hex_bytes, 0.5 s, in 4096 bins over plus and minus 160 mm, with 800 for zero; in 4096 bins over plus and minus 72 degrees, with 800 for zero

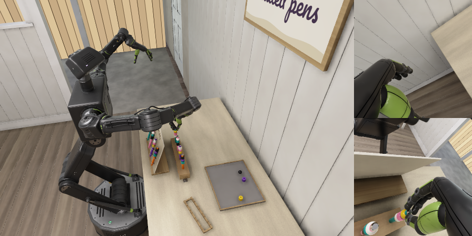R -48 881 1031, -4 100 -3, -82 -2 57, 4, tips 14 36 124, 24 56 125, 6 54 125, -10 43 56, -22 42 51. L -273 688 1553, 0 100 0, -96 0 -29, 96, tips 15 12 123, 21 -106 124, 4 -106 125, -13 -107 122, -28 -104 102. Base. Camera 1035, -3 62 79, 100 5 0

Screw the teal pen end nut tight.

8007FE7F2800800800B938027748088018A18088038A78078037EC84C8017EB83D800800800800800800000800800800800800800800800800800800800800800800800800800
